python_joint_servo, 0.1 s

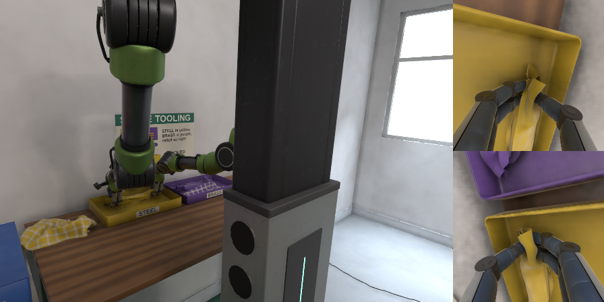R joints -13 19 63 -34 -25 -139, 713 -114 869, 37 0 -93, -93 6 -37, 0, tips 0 -7 145, 12 8 146, -12 8 146. L joints -17 21 60 -39 -26 -134, 711 81 867, 37 0 -93, 93 3 37, 0, tips 0 8 145, 12 -9 146, -12 -10 146. Torso joints 736. Base. Camera -429 453 1344, 73 -66 -21, -66 -75 4
right.servo_j([-0.227, 0.340, 1.091, -0.602, -0.432, -2.428])
right.gripper.move(0.000)
right.move_thumb(0.000, -0.007, 0.145)
right.move_index(0.012, 0.008, 0.146)
right.move_middle(-0.012, 0.008, 0.146)
left.servo_j([-0.288, 0.361, 1.054, -0.682, -0.447, -2.344])
left.gripper.move(0.000)
left.move_thumb(0.000, 0.008, 0.145)
left.move_index(0.012, -0.009, 0.146)
left.move_middle(-0.012, -0.010, 0.146)
torso.move(0.736)
base.move(0.000, 0.000, 0.000)

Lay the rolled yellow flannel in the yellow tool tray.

right.servo_j([-0.227, 0.339, 1.092, -0.601, -0.433, -2.428])
right.gripper.move(0.027)
right.move_thumb(0.000, -0.024, 0.146)
right.move_index(0.012, 0.023, 0.146)
right.move_middle(-0.012, 0.023, 0.146)
left.servo_j([-0.288, 0.360, 1.057, -0.682, -0.447, -2.344])
left.gripper.move(0.027)
left.move_thumb(0.000, 0.024, 0.145)
left.move_index(0.012, -0.022, 0.147)
left.move_middle(-0.012, -0.023, 0.146)
